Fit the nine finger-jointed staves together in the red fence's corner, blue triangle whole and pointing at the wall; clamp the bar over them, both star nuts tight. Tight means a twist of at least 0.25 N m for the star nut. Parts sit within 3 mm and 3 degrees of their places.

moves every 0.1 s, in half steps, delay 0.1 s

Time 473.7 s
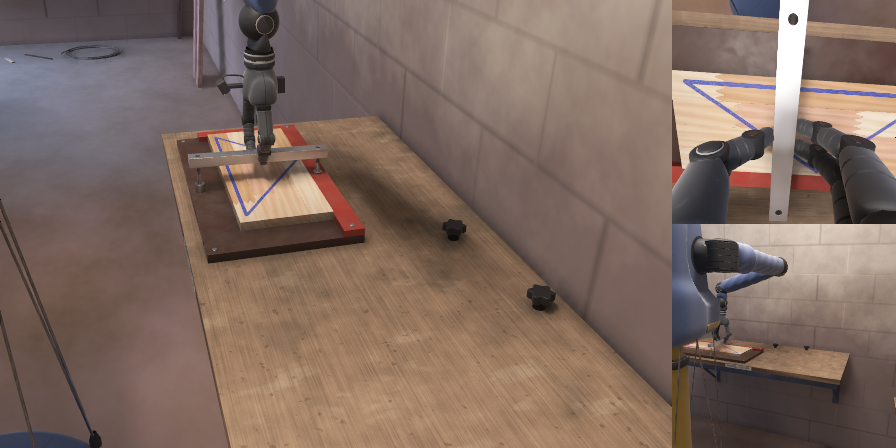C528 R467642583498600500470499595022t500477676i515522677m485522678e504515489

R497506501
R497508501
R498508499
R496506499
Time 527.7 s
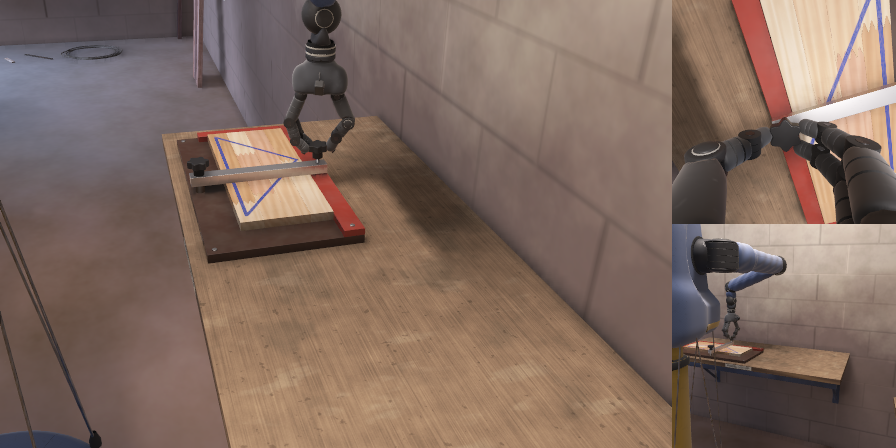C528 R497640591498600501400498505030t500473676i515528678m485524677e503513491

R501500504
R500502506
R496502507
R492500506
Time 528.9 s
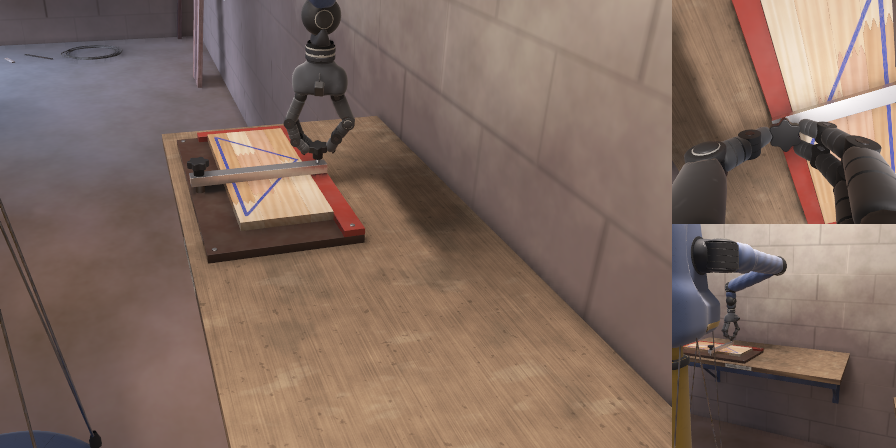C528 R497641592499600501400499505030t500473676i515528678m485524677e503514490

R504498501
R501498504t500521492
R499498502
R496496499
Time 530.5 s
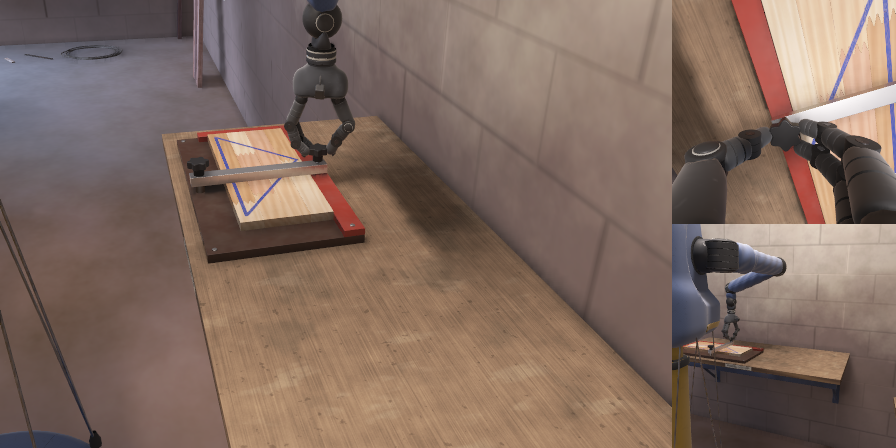C528 R497642593498600502400498505030t500473676i515528678m485524677e503515491

hold
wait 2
R497496495499500497500t500510497i500490497m500499499
Rt500501500i500515500m500514500
R497496495498500499500t500501500i500514500m500513499
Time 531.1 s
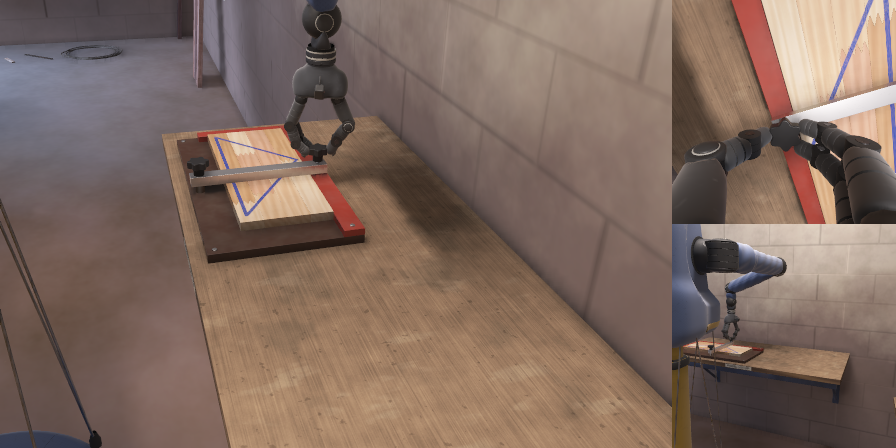C528 R497642592499600501400499505031t500473676i515528678m485525677e503515491

Ri500514500m500513499
Rt500501500i500507500m500511500
Ri500499500m500504500
R497498503i500496500m500499501
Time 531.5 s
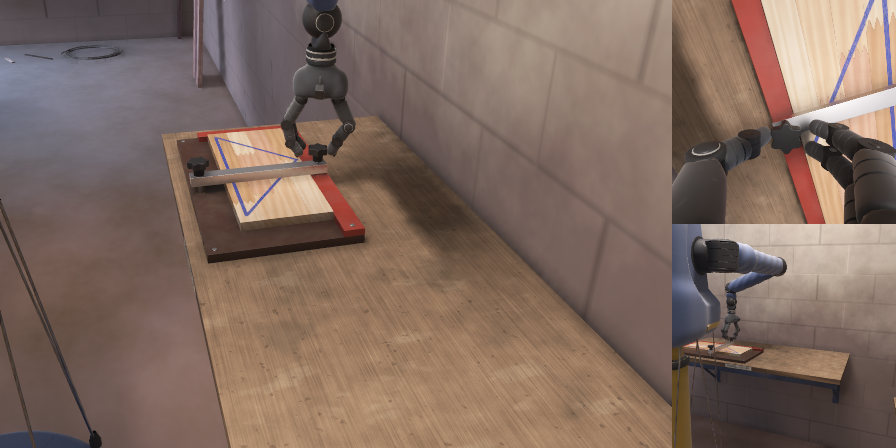C528 R497642592499600501400499506047t500472677i515542678m485541677e503515491

hold
Rt500501499i500497500
hold
hold
R487496475500492500500
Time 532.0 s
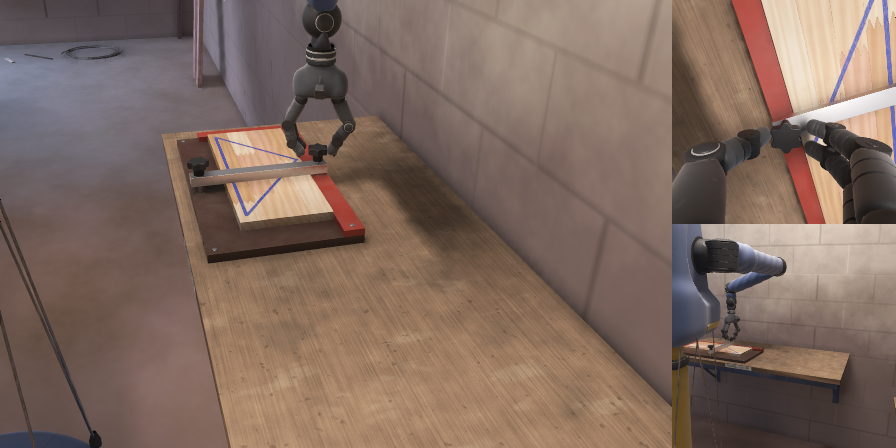C528 R497642592499600501400499506044t500472676i515538678m485538677e503515491

R474496451500484500500
R461498451500480500500
R453498470500480500500
R451498494500480500500
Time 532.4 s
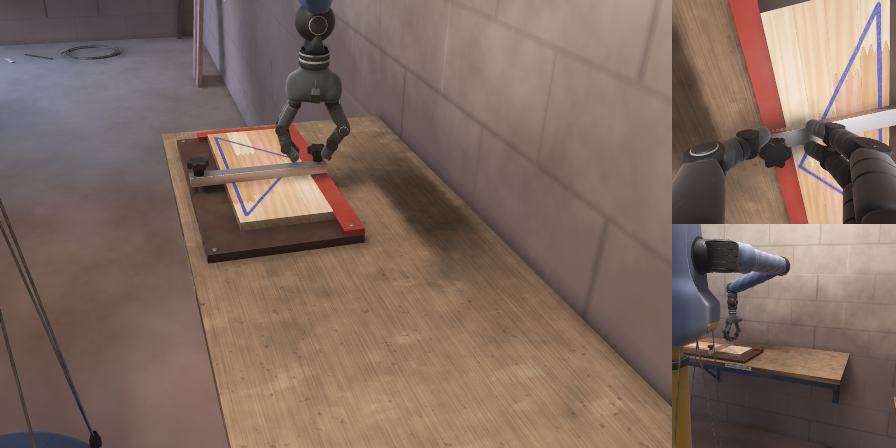C528 R493642584499600501400499496045t500471676i515538678m485538677e505514485

R454500512499480502500
R463500528497482501500
R477498539498482499500e491494546
R495498547500480500500
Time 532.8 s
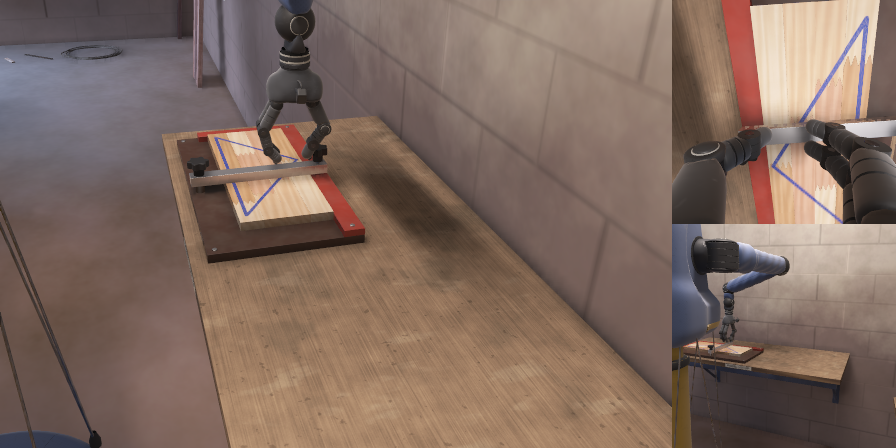C528 R484642585498600500402499482041t500474675i515538678m485538677e504514488

R514498547500480500500
R532498536500480500500
R546500522500480500500
R557500500500480500500
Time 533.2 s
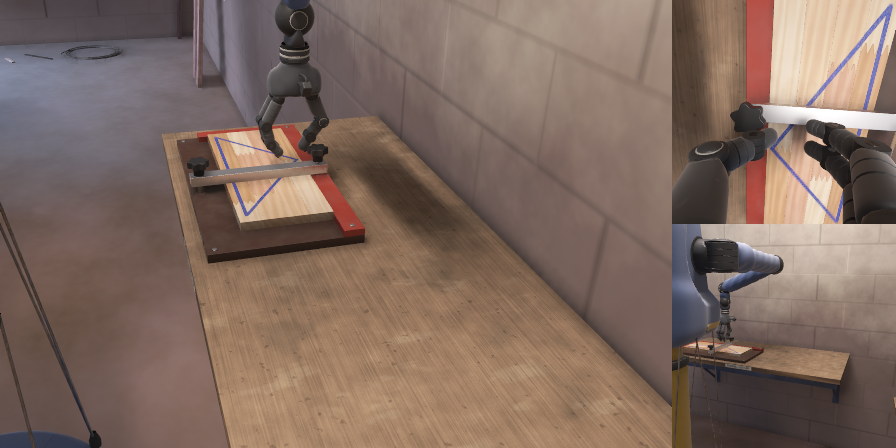C528 R486642595498600500406498465033t500483672i515538678m485538677e501512497

R561500480501482498500
R555500455501484498500
R547500429498484499500
R517502430500482500500e513486449
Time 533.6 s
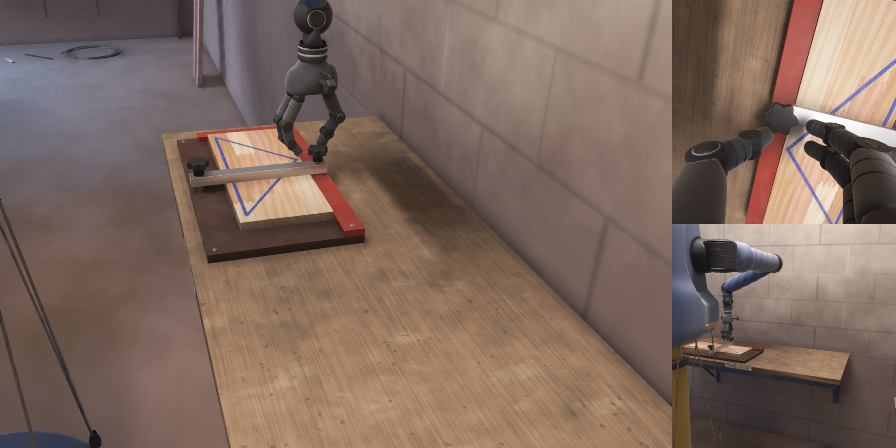C528 R495642594499600500412499453045t500470676i515538678m485538677e502510495

R492498441500482500500
R472496459498482499500
R460498474498482499500i500501500
R457498490498482499500
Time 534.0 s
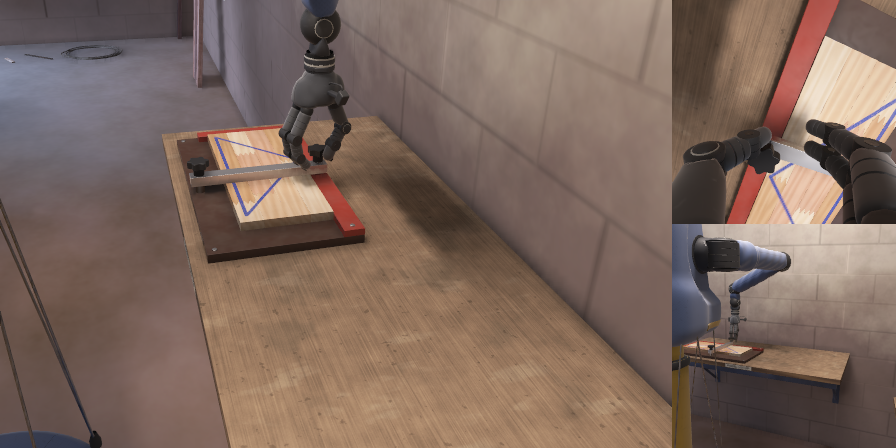C528 R495643580498600500419499441043t500472676i515538678m485538677e504507485

R457498502500480500500
R459498522500480500500
R471498537500480500500m500500501
R489498547500480500500
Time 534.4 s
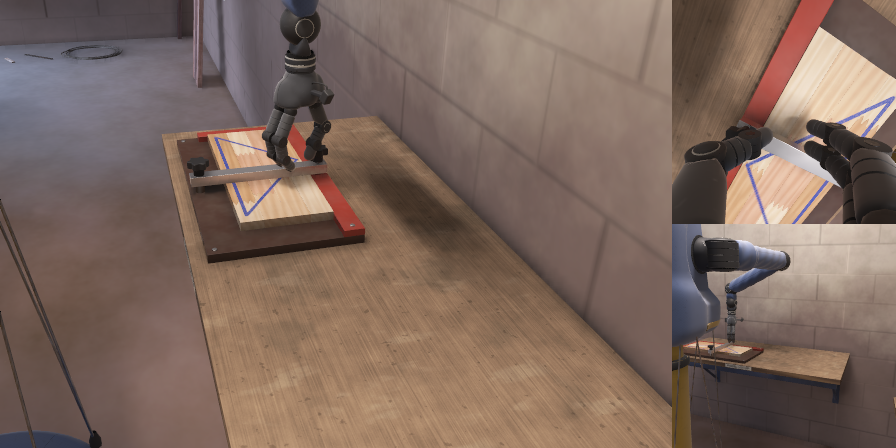C528 R487643580499600500428499430041t500475675i515538678m485538677e504506486

R507498549500480500500
R528500543500480500500
R544500532500480500500
R559500511500482500500e496492511
